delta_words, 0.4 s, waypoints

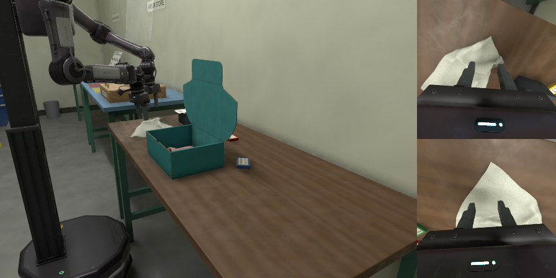R -321 352 1341, 10 99 6, -70 3 71, 44. L -318 347 1564, 6 100 2, 74 -6 67, 44. Base. Camera 446, 0 33 94, 100 0 0

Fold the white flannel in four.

R left 25 down 12 near 4 tipnear 2 ccw 4 tipleft 2 L left 3 down 14 away 3 tipaway 1 cw 15 tipleft 1 B500500500
